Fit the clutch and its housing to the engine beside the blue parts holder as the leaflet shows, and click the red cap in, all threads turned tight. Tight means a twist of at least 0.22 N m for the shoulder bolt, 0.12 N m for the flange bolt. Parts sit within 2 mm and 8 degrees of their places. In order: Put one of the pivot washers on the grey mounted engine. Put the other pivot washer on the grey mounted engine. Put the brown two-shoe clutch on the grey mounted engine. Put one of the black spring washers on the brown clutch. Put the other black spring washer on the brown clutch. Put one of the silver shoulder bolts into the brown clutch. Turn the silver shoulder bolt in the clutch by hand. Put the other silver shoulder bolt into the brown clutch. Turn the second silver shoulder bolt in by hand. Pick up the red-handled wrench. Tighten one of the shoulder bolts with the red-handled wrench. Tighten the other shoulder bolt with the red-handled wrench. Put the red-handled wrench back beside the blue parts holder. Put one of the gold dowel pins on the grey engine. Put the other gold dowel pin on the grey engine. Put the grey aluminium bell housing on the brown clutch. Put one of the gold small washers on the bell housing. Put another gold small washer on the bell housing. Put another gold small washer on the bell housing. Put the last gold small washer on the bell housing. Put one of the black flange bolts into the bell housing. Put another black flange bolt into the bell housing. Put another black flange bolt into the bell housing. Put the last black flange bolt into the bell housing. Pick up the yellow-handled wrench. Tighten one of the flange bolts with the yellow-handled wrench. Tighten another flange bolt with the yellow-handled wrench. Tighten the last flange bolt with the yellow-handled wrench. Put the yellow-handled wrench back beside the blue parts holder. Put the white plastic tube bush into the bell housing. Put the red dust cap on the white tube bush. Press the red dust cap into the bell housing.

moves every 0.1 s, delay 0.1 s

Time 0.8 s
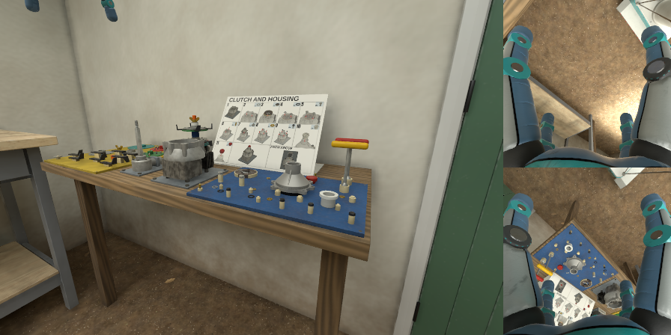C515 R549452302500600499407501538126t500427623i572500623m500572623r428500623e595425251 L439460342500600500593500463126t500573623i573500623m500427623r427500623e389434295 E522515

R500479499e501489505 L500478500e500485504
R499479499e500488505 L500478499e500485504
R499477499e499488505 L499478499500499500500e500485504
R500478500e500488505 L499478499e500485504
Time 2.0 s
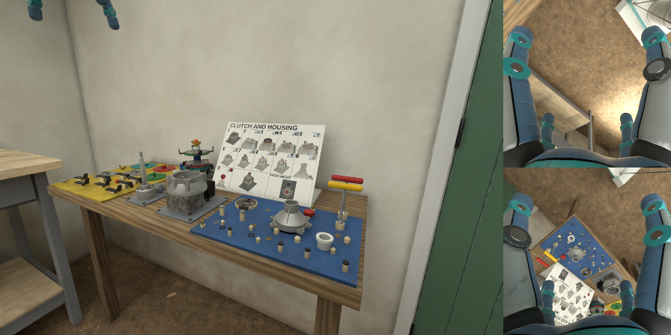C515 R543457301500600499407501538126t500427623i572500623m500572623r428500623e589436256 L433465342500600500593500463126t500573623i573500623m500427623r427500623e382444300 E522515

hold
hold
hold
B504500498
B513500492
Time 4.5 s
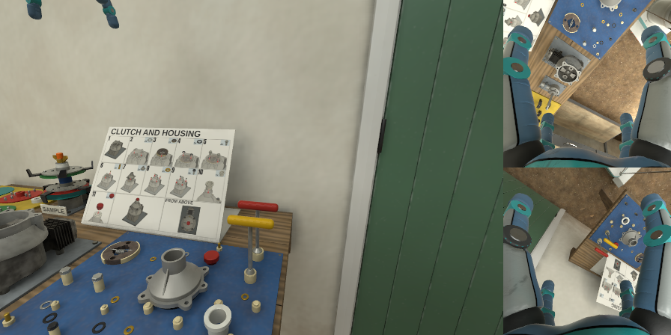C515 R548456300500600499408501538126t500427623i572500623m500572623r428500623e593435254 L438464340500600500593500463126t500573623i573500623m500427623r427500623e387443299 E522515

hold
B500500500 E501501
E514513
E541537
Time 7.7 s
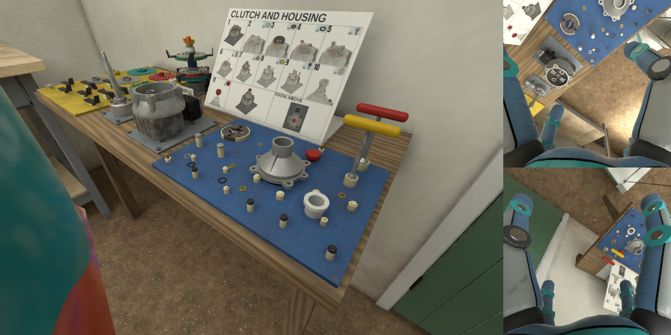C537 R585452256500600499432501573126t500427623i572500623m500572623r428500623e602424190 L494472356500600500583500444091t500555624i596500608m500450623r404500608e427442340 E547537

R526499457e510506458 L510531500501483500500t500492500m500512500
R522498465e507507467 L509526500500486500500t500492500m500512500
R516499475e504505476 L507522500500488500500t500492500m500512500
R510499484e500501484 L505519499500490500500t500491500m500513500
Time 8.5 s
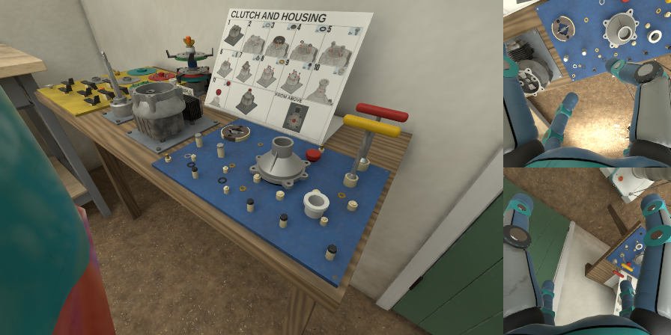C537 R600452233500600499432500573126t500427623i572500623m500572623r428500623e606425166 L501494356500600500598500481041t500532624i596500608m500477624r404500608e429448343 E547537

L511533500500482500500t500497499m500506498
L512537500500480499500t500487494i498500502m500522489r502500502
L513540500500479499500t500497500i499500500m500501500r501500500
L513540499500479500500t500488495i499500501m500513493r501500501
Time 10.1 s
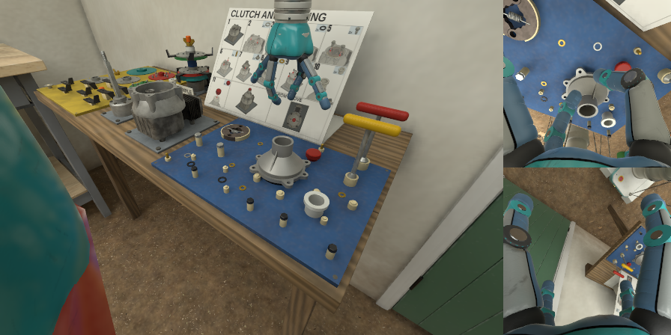C537 R600451233500600499432500573126t500427623i572500623m500572623r428500623e606425166 L518545356500600499575500566023t500518623i596500608m500482623r404500608e449468349 E547537

L509527500500485500500
L507522499500488500500
L505514500501492499500
L502509499500495499500
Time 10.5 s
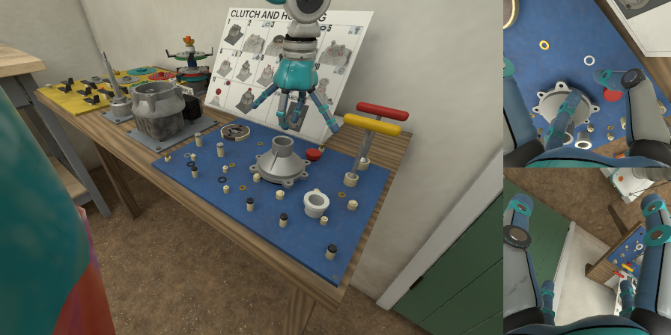C537 R600451233500600499432500573126t500427623i572500623m500572623r428500623e606425166 L523558356500600500558501582023t500518623i596500608m500482623r404500608e456476348 E547537

L501504499500497500500
L501501499
hold
hold
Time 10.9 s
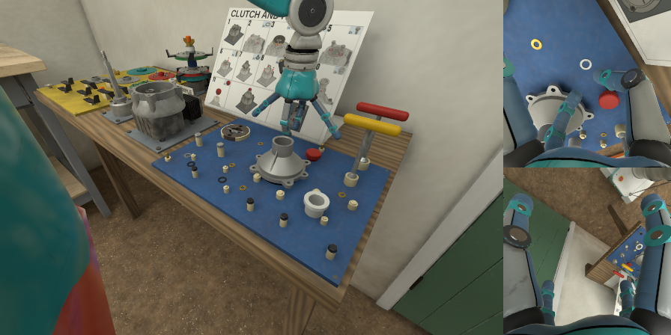C537 R600451233500600499432500573126t500427623i572500623m500572623r428500623e606425166 L524561356500600500553500585023t500518623i596500608m500482623r404500608e457478348 E547537

hold
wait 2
R499498499 L499497500
hold
hold
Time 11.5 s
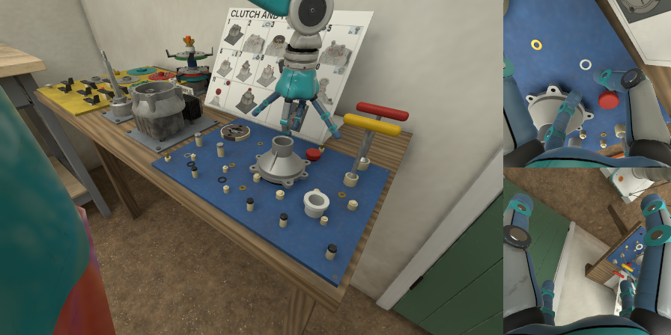C537 R600451233500600499432500573126t500427623i572500623m500572623r428500623e606425166 L523561356500600500553500585023t500518623i596500608m500482623r404500608e457477348 E547537

R499498499
hold
L499499499
L499504500
R499499499 L498511501
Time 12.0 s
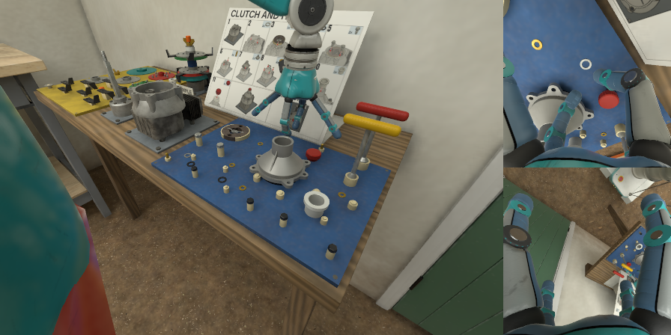C537 R600451233500600499432500573126t500427623i572500623m500572623r428500623e606425166 L523561356500600500553500585023t500518623i596500608m500482623r404500608e457477348 E547537

L498517501
L498520502
L498516501
L499510500
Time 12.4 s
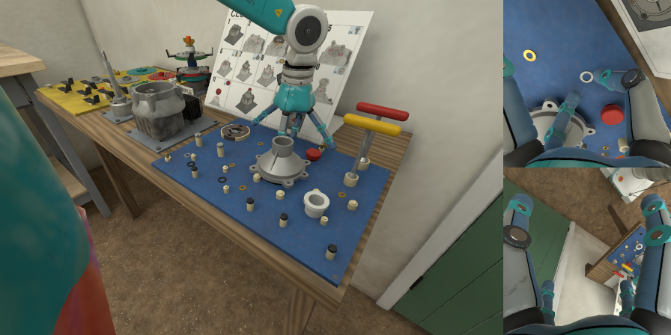C537 R600451233500600499432500573126t500427623i572500623m500572623r428500623e606425166 L523569357500600500553500584023t500518623i596500608m500482623r404500608e458481348 E547537

L499504499
hold
hold
hold
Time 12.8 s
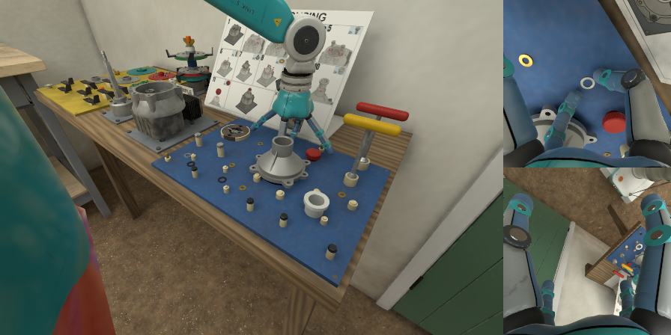C537 R600451233500600499432500573126t500427623i572500623m500572623r428500623e606425166 L523571357500600500553500585023t500518623i596500608m500482623r404500608e459483347 E547537

L500499500
hold
hold
hold
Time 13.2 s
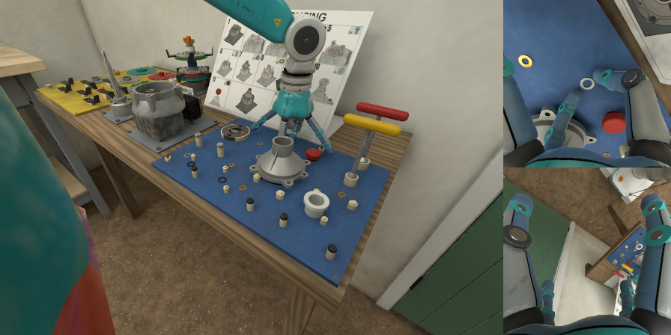C537 R600451233500600499432500573126t500427623i572500623m500572623r428500623e606425166 L523571357500600500553500585023t500518623i596500608m500482623r404500608e459483347 E547537

Lt500495500m500504500
hold
Lt500495500m500504500
Lt500495500m500505500
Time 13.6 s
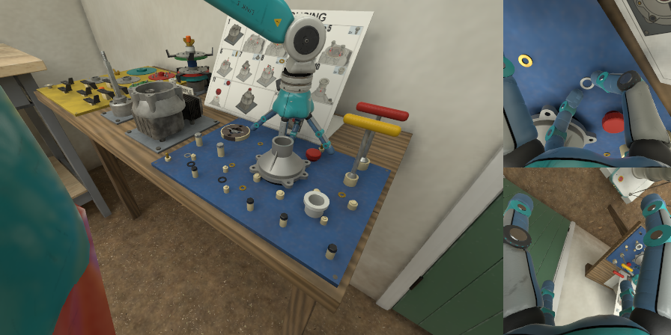C537 R600451233500600499432500573126t500427623i572500623m500572623r428500623e606425166 L523571357500600500553500585016t500514623i596500608m500485623r404500608e459483347 E547537

Lt500495500
Lt500495500m500505500
Lt500495500m500505500
Lt500495500m500505500
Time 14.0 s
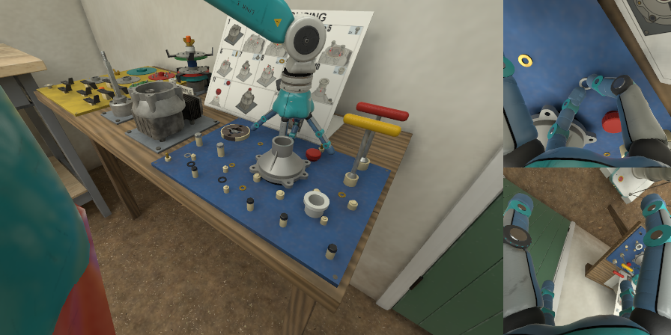C537 R600451233500600499432500573126t500427623i572500623m500572623r428500623e606425166 L523571357500600500553500585006t500508623i596500608m500489623r404500608e459483347 E547537

L499500500t500495500m500505500
Lt500498499m500503499
Lt500496497i497500503m500507496r503500503
Li495500504r505500504
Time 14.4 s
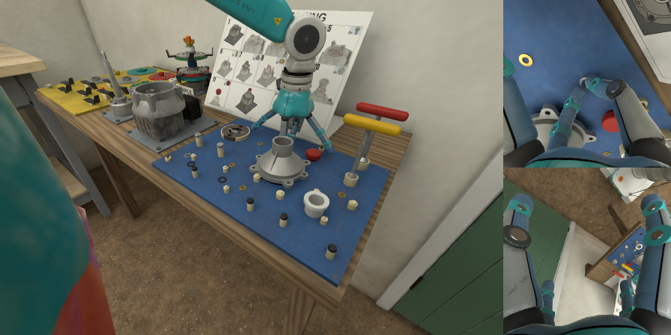C537 R600451233500600499432500573126t500427623i572500623m500572623r428500623e606425166 L523571357500600500553500585003t500507624i596500608m500491624r404500608e459483348 E547537

Li495500504r505500504
Li495500504r505500504
Li495500504r505500504
hold
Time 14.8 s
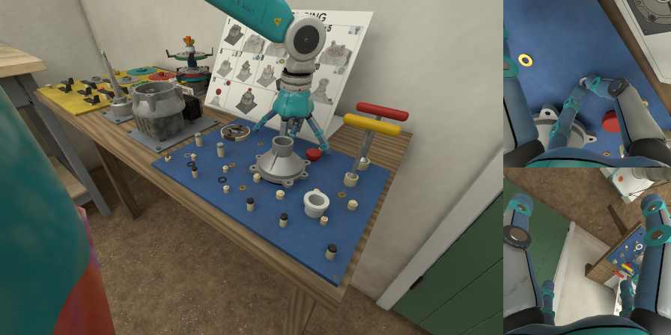C537 R600451233500600499432500573126t500427623i572500623m500572623r428500623e606425166 L523571357500600500553500585003t500507624i591500613m500491624r409500613e459483347 E547537

hold
L500497500
L499493500
L499486500
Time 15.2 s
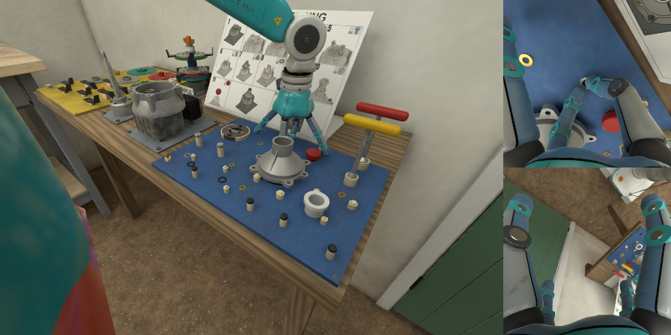C537 R600451233500600499432500573126t500427623i572500623m500572623r428500623e606425166 L523570357500600500553500584003t500507624i587500616m500491624r413500616e459483347 E547537

L497480500
L491471502
L483464505500501500500
L469461509500502500500e467471503
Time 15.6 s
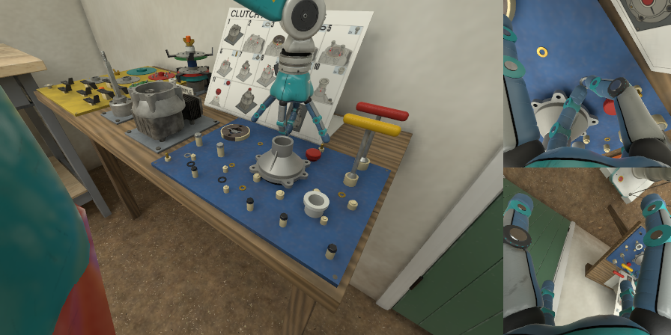C537 R600451233500600499432500573126t500427623i572500623m500572623r428500623e606425166 L520561358500600500554500584003t500507624i587500616m500491624r413500616e455478348 E547537

L457464512
L452471513500501500500
L454478513500502500500
L462486511
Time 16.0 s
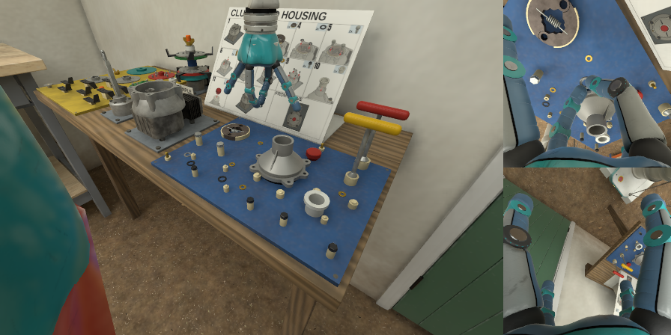C537 R600451233500600499432501573126t500427623i572500623m500572623r428500623e606425166 L503547363500600500556499583003t500507624i587500616m500491624r413500616e439467348 E547537

L471490509
L475493507500501500500
L475493507
L468492509500501501500
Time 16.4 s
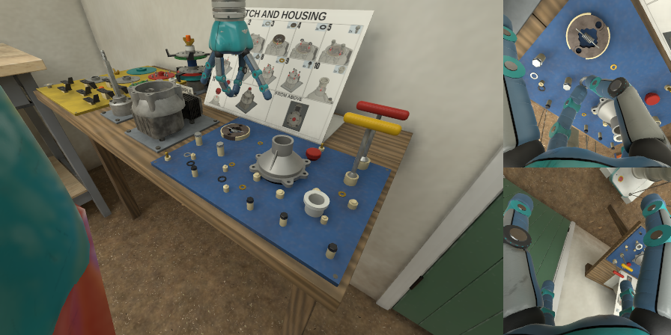C537 R600451233500600499432500573126t500427623i572500623m500572623r428500623e606425166 L490543367501600500557499582003t500507624i587500616m500491624r413500616e426463345 E547537

L460490512500501501500
L459490512499501500500
L462490510500501500500
L469492508500501500500
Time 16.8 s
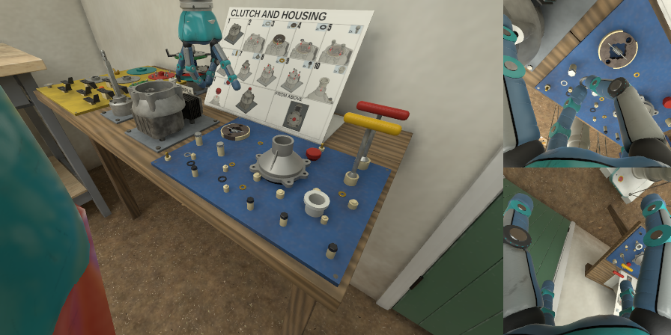C537 R600451233500600499432500573126t500427623i572500623m500572623r428500623e606425166 L474540372500600500558500581003t500507624i587500616m500491624r413500616e415459341 E547537

L475493507
L474494508500501501500
L468493509
L459492512500501500500
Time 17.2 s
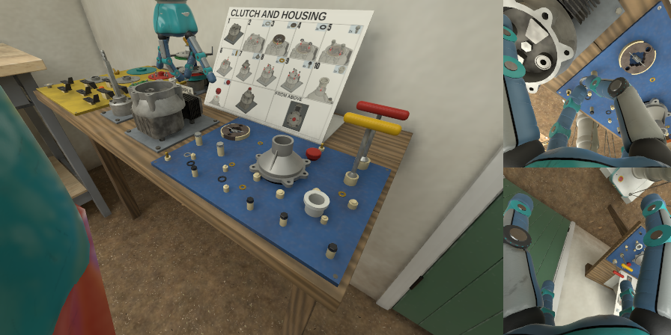C537 R600451233500600499432500573126t500427623i572500623m500572623r428500623e606425166 L462537375500600500559500580003t500507624i587500616m500491624r413500616e408456336 E547537

L452493514500502500500
L452497513
L460502511500501500500
L475506507500501500500
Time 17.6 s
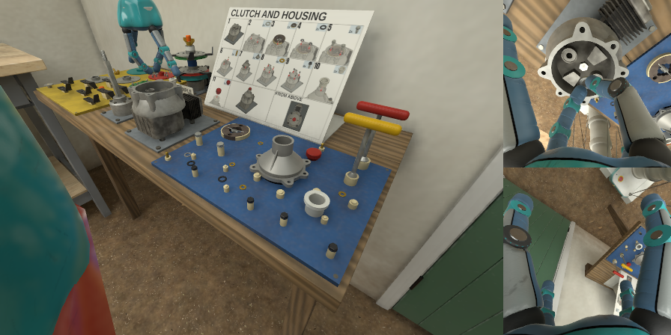C537 R600451233500600499432500573126t500427623i572500623m500572623r428500623e606425166 L443536381500600500561500579003t500507624i587500616m500491624r413500616e401453330 E547537

L488508504
L495506502
L497503500
hold
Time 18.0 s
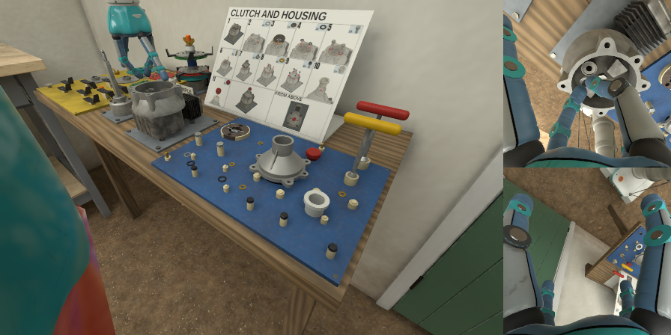C537 R600451233500600499432500573126t500427623i572500623m500572623r428500623e606425166 L438539383500600500561500579003t500507624i587500616m500491624r413500616e399453329 E547537

hold
hold
L501505500
L502511501
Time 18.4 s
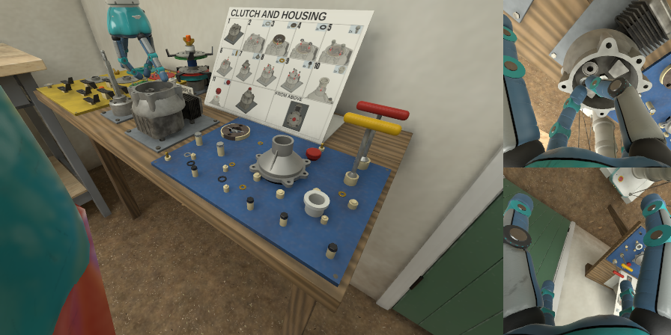C537 R600451233500600499432500573126t500427623i572500623m500572623r428500623e606425166 L438539383500600500561500579003t500507624i587500616m500491624r413500616e399453329 E547537

L502513501
L501511500
L500508500
L500506500e504498503
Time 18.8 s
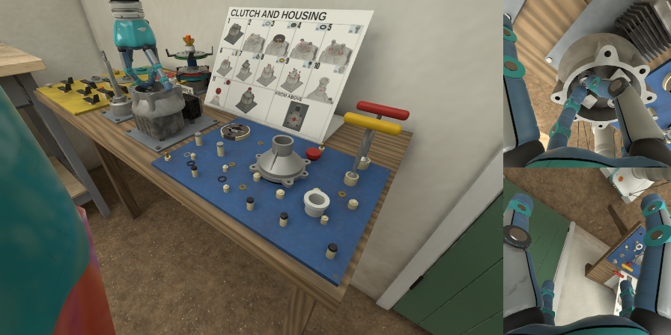C537 R600451233500600499432500573126t500427623i572500623m500572623r428500623e606425166 L439545383500600500561500579003t500507624i587500616m500491624r413500616e401455331 E547537

Le503499503
hold
hold
hold
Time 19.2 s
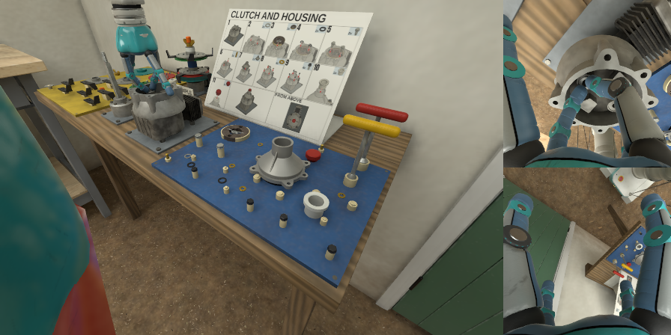C537 R600452233500600499432500573126t500427623i572500623m500572623r428500623e606425166 L439547384500600500561500579003t500507624i587500616m500491624r413500616e402456332 E547537

hold
L499500499t500497498i502500498m500505497r498500498
Lt500501499i506500495m500501499r494500495
Lt500504500i508500494m500498500r492500494
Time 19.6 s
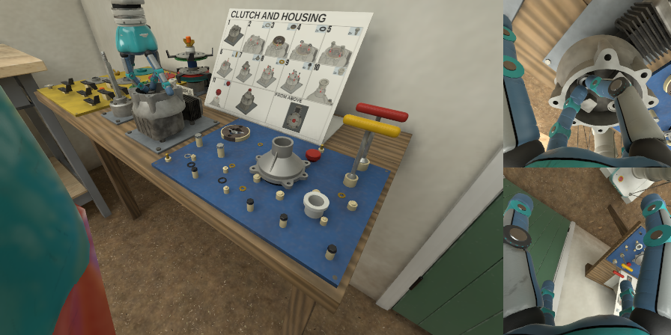C537 R600452233500600499432500573126t500427623i572500623m500572623r428500623e606425166 L439547383500600500561500579003t500507623i588500615m500491623r412500615e402456332 E547537

Lt500504500i508500494r492500494
Lt500504500m500497500
hold
Lm500497501
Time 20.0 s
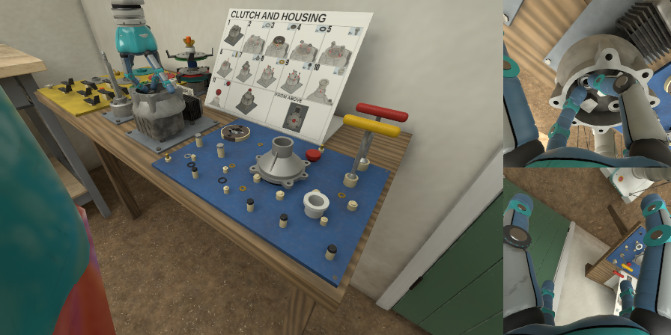C537 R600452233500600499432500573126t500427623i572500623m500572623r428500623e606425166 L439547383500600500561500579008t500511623i596500609m500490623r404500609e402456332 E547537

hold
Lt500499500m500497501
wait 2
Lm500499501
L500495499m500501500
L500490499
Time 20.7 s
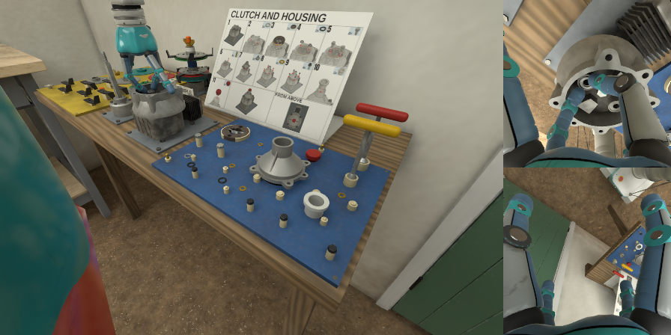C537 R600452233500600499432500573126t500427623i572500623m500572623r428500623e606425166 L439547383500600500561500579011t500511623i596500609m500487624r404500609e402456332 E547537

L499486500
L499484500
L499487500
hold
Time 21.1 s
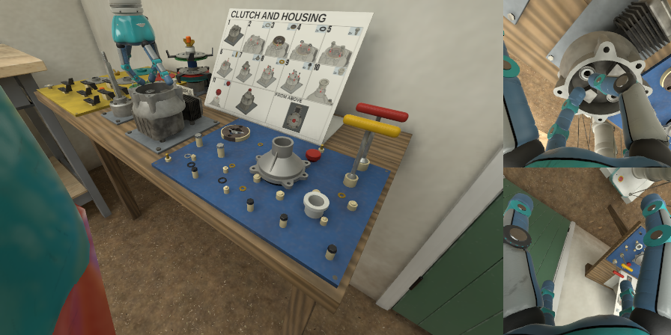C537 R600452233500600499432500573126t500427623i572500623m500572623r428500623e606425166 L439542383500600500561500579010t500511623i596500609m500488623r404500609e401454331 E547537

hold
hold
L500499499
hold
Lt500496500i491500507m500500501r509500507
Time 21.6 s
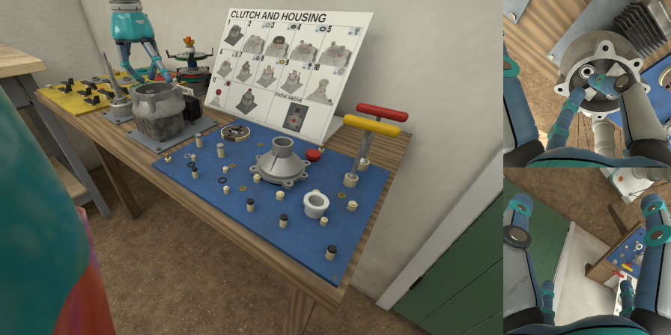C537 R600452233500600499432500573126t500427623i572500623m500572623r428500623e606425166 L439541383500600500561500579010t500511623i596500609m500488623r404500609e400454330 E547537

Lt500482497i466500520m500499503r534500520
Lt500471491i449500522m500496506r551500522
Lt500471487i435500513m500495506r565500513
Li452500505m500497503r548500505
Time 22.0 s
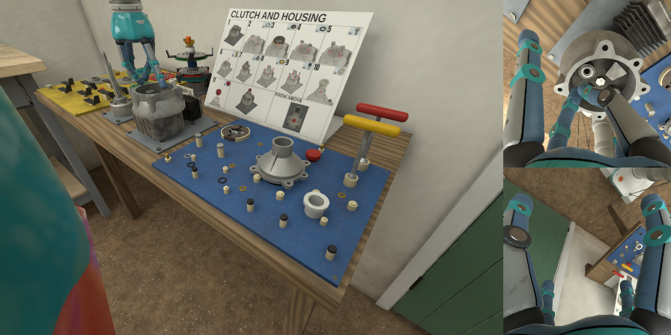C537 R600452233500600499432500573126t500427623i572500623m500572623r428500623e606425166 L439541383500600500561500579000t500490619i559500629m500483629r441500629e400454330 E547537

Li472500500r528500500
Lt500497498i492500499m500502500r508500499
Lt500499499i494500497m500507497r506500497
Lt500506504i493500488m500510488r507500488
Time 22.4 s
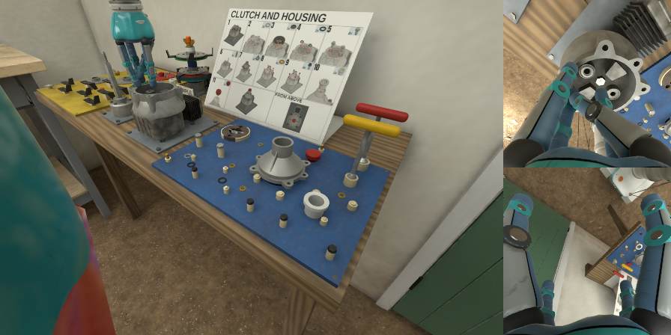C537 R600452233500600499432500573126t500427623i572500623m500572623r428500623e606425166 L439541383500600500561500579000t500483616i522500632m500477631r478500632e400454330 E547537

Lt500512506i493500472m500509471r507500472
Lt500515506i501500465m500502464r499500465
Li507500473m500502470r493500473
Lm500500483
